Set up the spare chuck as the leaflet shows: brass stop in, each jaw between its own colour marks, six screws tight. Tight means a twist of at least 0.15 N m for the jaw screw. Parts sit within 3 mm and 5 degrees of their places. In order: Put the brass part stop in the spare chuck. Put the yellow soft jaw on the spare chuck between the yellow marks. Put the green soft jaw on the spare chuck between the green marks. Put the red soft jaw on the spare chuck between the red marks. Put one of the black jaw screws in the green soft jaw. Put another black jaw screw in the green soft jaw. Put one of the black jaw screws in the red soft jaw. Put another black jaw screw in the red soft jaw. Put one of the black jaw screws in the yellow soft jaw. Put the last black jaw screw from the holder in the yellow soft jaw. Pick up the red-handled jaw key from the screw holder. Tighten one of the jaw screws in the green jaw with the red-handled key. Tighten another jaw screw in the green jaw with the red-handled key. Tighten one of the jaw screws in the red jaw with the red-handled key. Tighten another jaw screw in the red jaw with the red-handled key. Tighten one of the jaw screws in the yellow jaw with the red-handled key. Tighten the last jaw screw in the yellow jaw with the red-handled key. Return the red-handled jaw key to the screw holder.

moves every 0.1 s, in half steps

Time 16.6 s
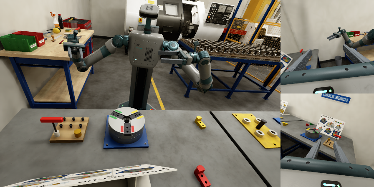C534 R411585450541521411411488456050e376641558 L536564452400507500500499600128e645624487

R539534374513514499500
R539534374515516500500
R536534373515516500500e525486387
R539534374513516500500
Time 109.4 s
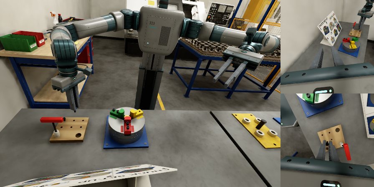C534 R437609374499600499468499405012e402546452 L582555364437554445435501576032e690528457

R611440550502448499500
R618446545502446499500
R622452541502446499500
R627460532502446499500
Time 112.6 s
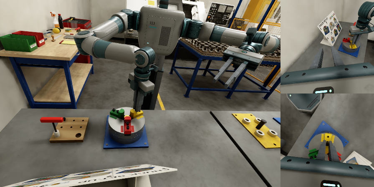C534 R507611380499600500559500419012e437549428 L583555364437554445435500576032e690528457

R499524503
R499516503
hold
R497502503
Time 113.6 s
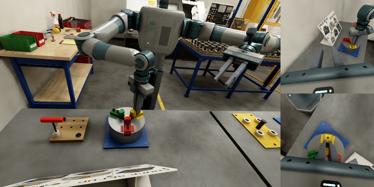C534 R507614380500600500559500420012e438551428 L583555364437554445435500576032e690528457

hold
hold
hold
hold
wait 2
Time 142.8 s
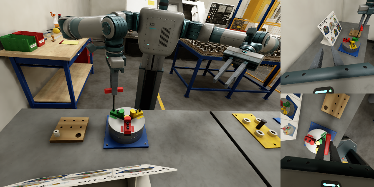C534 R479588379500600500474500597017e418536437 L583555364437554445435500576032e689529457

R498490501498592501500
R497482503498542501500
R499480503498470501500
R499484503498414501500e500486500
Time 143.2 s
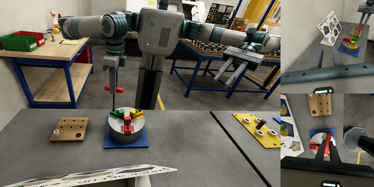C534 R479586379500600500508500600017e418535437 L582555364437554445435500576032e689529457

R499496503500378500500e500488500
R499498503500366500500
R499500503500364500500
R499498503500362500500
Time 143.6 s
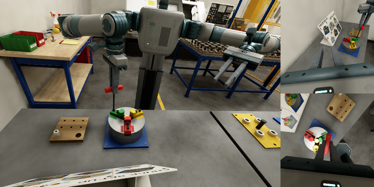C534 R479586379500600500446500584017e418533437 L583555364437554445435500576032e690529457

R499498503500362500500
R499498503500362500500
R499498503500362500500
R497498503500362500500
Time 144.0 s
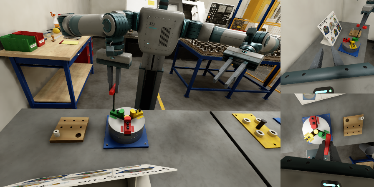C534 R479586379500600500400500507017e418533437 L583555364437554445435500576032e690529457

R497498503500362500500
R497498503500362500500
R499498503500362500500
R499498503500362500500
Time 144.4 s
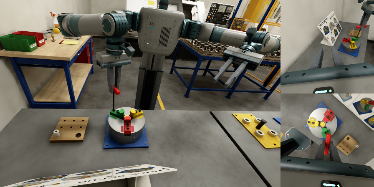C534 R479586379500600500421499439017e417532437 L582555364437554445435500576032e690529457

R499498503500362500500
R497498503500364500500
R497498503500364500500
R497498503500362500500
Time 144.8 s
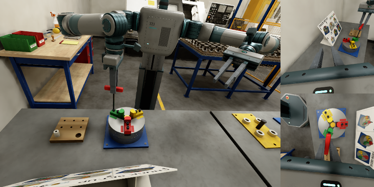C534 R479586379500600499500499400017e417532437 L583555364437554445435500576032e690529457

R499498503500362500500
R499498503500362500500
R499498503500362500500
R497498503501362502500
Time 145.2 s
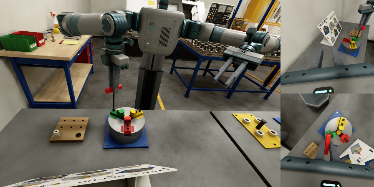C534 R479586379500600500574500432017e417532437 L583555364437554445435500576032e690529457

R497498503501362502500
R497498503500362500500
R499498503500362500500
R498498501500370500500
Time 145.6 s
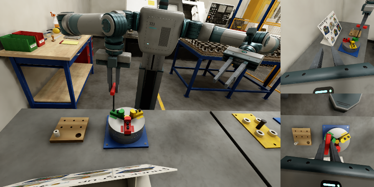C534 R479586379500600500600500508017e417531437 L583555364437554445435500576032e690529457

R498498501500408500500
R499498503500452500500
hold
hold
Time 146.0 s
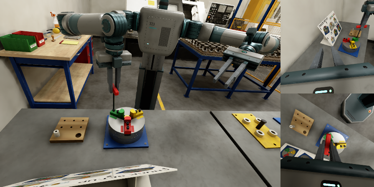C534 R479586379500600500588500547017e417531437 L583555364437554445435500576032e690529457

hold
R496500502500498500500
R496504502
R499508503
R499512503498508501500
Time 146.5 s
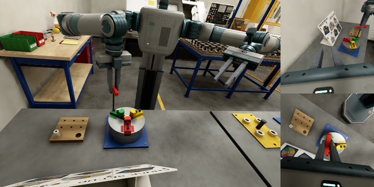C534 R479587379500600500588500548017e417532437 L583555364437554445435500576032e690529457

R499508503498546501500e502504499
R497504503498590501500
R496500502500622500500
R496500502500634500500
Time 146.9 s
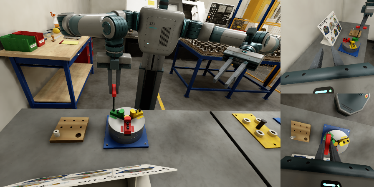C534 R479588379500600500598500518017e417532437 L583555364437554445435500576032e690529457

R497500503500638500500
R499500503498638501500
R499500503498638501500
R499500503500638500500e502502499
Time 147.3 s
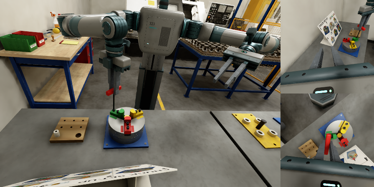C534 R479588379500600500574500432017e417533437 L583555364437554445435500576032e690529457

R498500501500638500500
R498500501500638500500
R498500501500638500500
R497500503498638501500
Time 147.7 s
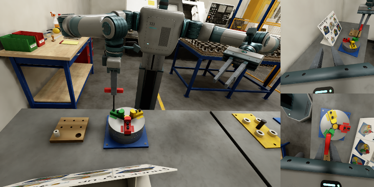C534 R479588379500600500500500400017e417533437 L583555364437554445435500576032e690529457

R497500503498638501500
R497500503498638501500
R498500501500638500500
R498500501500638500500
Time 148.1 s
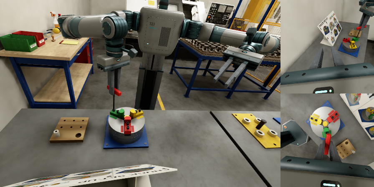C534 R479588379500600500427500432017e417534437 L583555364437554445435500576032e690529457

R498500501500638500500
R496500502498638501500
R497500503498638501500e502504499
R497500503498638501500
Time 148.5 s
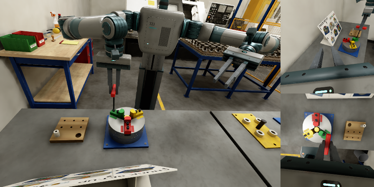C534 R479588379500600500400500507017e418536437 L583555364437554445435500576032e690529457

R496500502500638500500
R496500502500638500500
R496500502500638500500
R499500503498638501500
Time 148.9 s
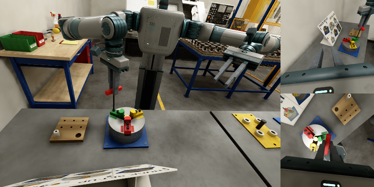C534 R479588379500600500438500578017e418536437 L583555364437554445435500576032e690529457

R499500503498638501500
R498498501500630500500e504504498
R496490502500592500500e503488497
R496482502500540500500e499470498
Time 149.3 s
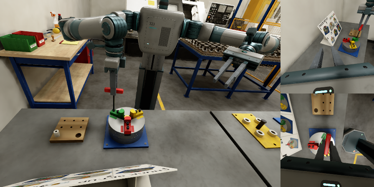C534 R479588379500600500508500600017e418537437 L583555364437554445435500576032e690529457

R499480503498470501500e499466498
R499482503498414501500e503474497
R500494504498378501500e500488500
R499498503500366500500
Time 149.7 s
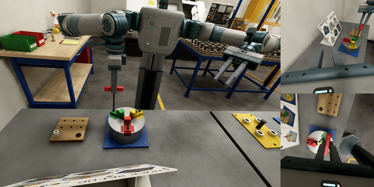C534 R479586379500600500483500599017e417532437 L583555364437554445435501576032e690529457

R498500501500364500500
R498500501500362500500
R499498503500362500500
R500498504500362500500
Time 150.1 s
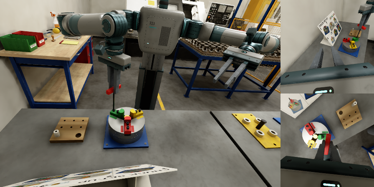C534 R479586379500600500411500546017e417532437 L582555364437554445435500576032e690528457

R500498504500362500500
R499498503499362498500
R499498503499362498500
R497498503500364500500
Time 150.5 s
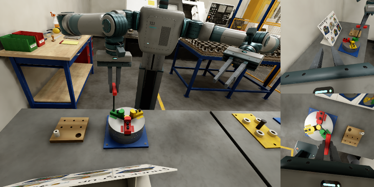C534 R479586379500600500406500466017e417531437 L583555364437554445435500576032e690528457

R497498503500362500500
R497498503500362500500
R499498503500362500500
R499498503500362500500
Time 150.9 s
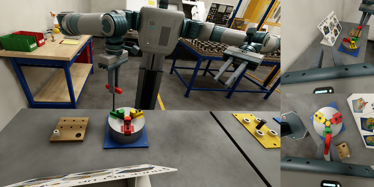C534 R479586379500600500461500408017e417531437 L583555364437554445435500576032e690528457

R497498503500362500500
R497498503500362500500
R497498503500362500500
R499498503500362500500
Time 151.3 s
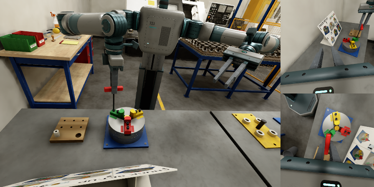C534 R479586379500600500531500405017e417531437 L583555364437554445435500576032e690528457

R499498503500362500500
R499498503500362500500
R497498503498362501500
R497498503498362501500
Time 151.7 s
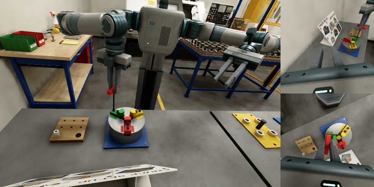C534 R479586379500600500595500468017e417531437 L583555364437554445435500576032e690528457

R497498503500362500500
R499498503500370500500
R498498501500408500500
hold
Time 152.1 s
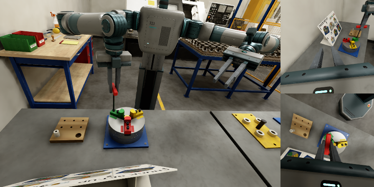C534 R479586379500600500591500541017e417530437 L582555364437554445435500576032e690528457

hold
R499498503500496500500
hold
hold
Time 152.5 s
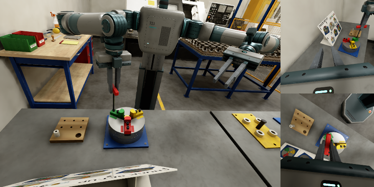C534 R479586379500600500588500548017e417530437 L582555364437554445435500576032e690528457

R499500503
R500504504
R500508504
R499510503498508501500
R497508503498546501500
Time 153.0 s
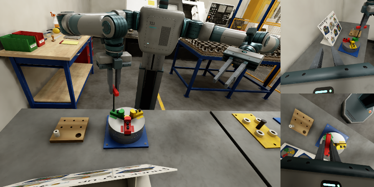C534 R479587379500600500588500548017e417531437 L583555364437554445435500576032e690528457

R497504503500590500500e500500500
R497500503500622500500
R499500503500634500500
R499500503500638500500
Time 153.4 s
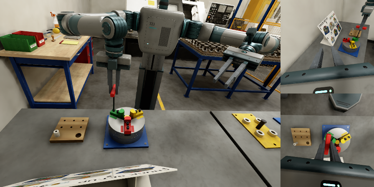C534 R479588379500600500599500487017e417531437 L583555364437554445435500576032e690529457

R499500503500638500500
R499500503500638500500
R499500503500638500500
R499500503500638500500
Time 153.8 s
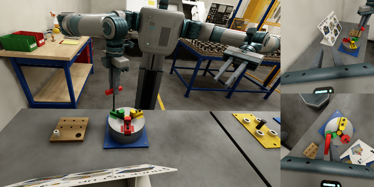C534 R479588379500600500558500419017e417532437 L583555364437554445435500576032e690529457

R497500503499638498500
R497500503499638498500
R497500503499638498500
R498500501500638500500
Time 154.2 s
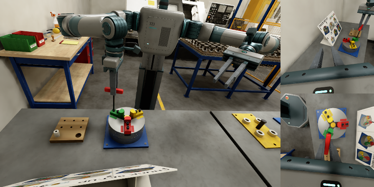C534 R479588379500600500480500402017e417533437 L582555364437554445435500576032e690529457

R498500501500638500500e508502494
R498500501500638500500
R499500503500640500500
R499500503500640500500
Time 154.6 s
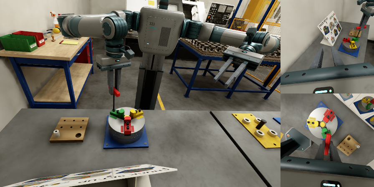C534 R479588379500600500414500449017e417533437 L583555364437554445435500576032e690529457

R499500503500638500500
R496500502500638500500
R496500502500638500500
R497500503500638500500
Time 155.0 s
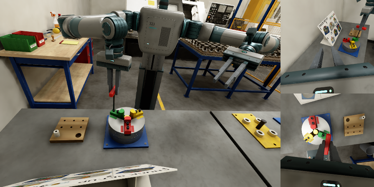C534 R479588379500600500404500528017e417534437 L583555364437554445435500576032e690529457

R497500503498638501500e502502499
R499500503498638501500
R497500503500638500500
R496500502500638500500
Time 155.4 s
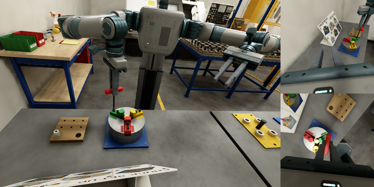C534 R479588379500600500456500590017e417535437 L583555364437554445435501576032e690529457

R496498502500630500500
R499490503500592500500
R499482503500542500500
R499480503498470501500
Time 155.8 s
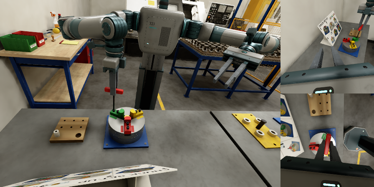C534 R479588379500600500513500599017e418535437 L582555364437554445435500576032e690529457

R499484503498414501500
R499496503500378500500
R499498503500366500500
R499500503500364500500
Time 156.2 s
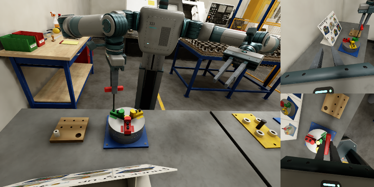C534 R479586379500600500465500594017e418534437 L583555365437554445435501576032e690529457

R499498503500362500500
R499498503500362500500
R499498503500362500500
R499498503500362500500
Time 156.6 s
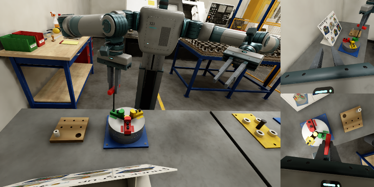C534 R479586379500600500407500538017e418533437 L582555364437554445435500576032e690529457

R499498503500362500500
R499498503500362500500
R497498503500362500500
R498498505500362500500
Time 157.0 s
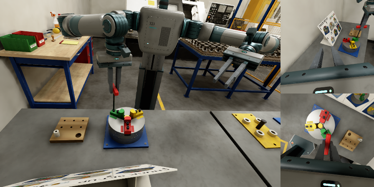C534 R479586379500600500414500449017e418533437 L583555364437554445435500576032e690529457

R498498505500364500500
R499498503500364500500
R499498503500362500500
R499498503500362500500
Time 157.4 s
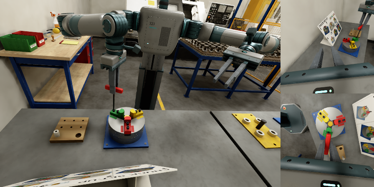C534 R479586379500600500479500402017e417532437 L583555364437554445435500576032e690529457

R497498503500362500500
R497498503500362500500
R497498503500362500500e500494500
R499498503500362500500
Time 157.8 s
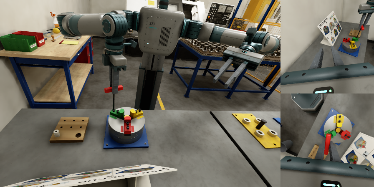C534 R479586379500600500549500413017e417532437 L583555364437554445435500576032e690529457

R498498501500362500500
R496500502501362502500
R497498503501362502500
R497498503500362500500
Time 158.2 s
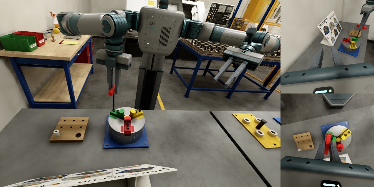C534 R479587379500600500599500487017e417531437 L582555364437554445435500576032e690529457

R499498503500370500500
R499498503500408500500
R499498503498452501500
hold
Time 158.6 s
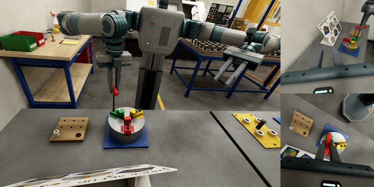C534 R479587379500600500589500545017e417531437 L582555364437554445435500576032e690529457

hold
hold
R498500501500498500500
R498502501502498499500
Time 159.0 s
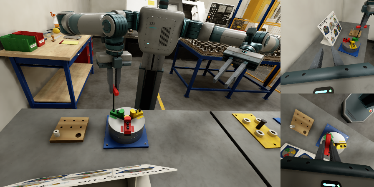C534 R479587379500600500588500547017e417531437 L583555364437554445435500576032e690529457

R499508503
R497510503500508500500
R497510503500546500500
R497504503500588500500
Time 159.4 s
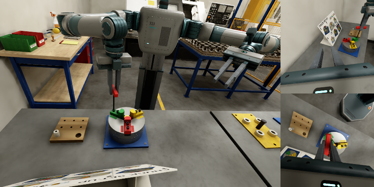C534 R479588379500600500591500541017e417532437 L583555364437554445435500576032e690529457

R499500503500620500500
R499500503500632500500
R499500503500636500500e502500499
R499500503500636500500
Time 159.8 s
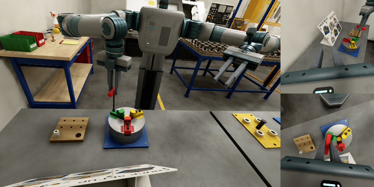C534 R479588379500600500591500458017e417532437 L583555364437554445435500576032e690529457

R499500503500636500500
R499500503500636500500
R499500503500636500500
R499500503500636500500
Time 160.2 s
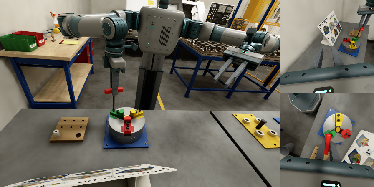C534 R479588379500600500532500405017e417533437 L583555364437554445435500576032e690528457

R499500503500636500500
R499500503500636500500
R499500503500636500500
R499500503500636500500
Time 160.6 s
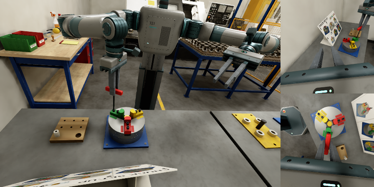C534 R479588379500600500454500411017e417534437 L583555364437554445435500576032e690528457

R497500503500638500500e500502500
R497500503500638500500
R496500502500636500500
R498500501500636500500
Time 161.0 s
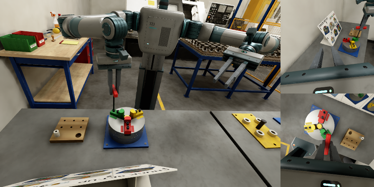C534 R479589379500600500404500473017e417534437 L583555364437554445435500576032e690529457

R498500501500636500500
R499500503500636500500
R497500503500636500500
R497500503500628500500
